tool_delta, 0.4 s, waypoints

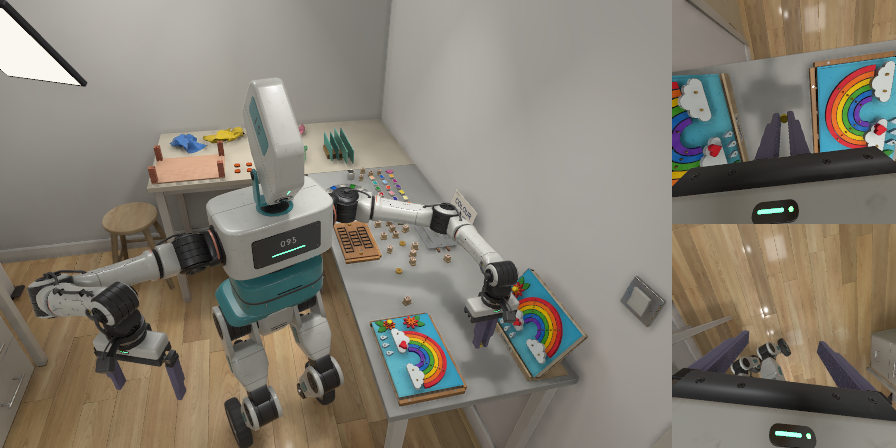R -382 832 533, 0 100 0, -99 0 16, 128. L 429 977 779, 1 100 -1, -97 1 -23, 14. Base. Camera 1064, 1 59 81, 100 -2 0

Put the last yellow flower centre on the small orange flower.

R500500500 L392602495499499501486 B500500500
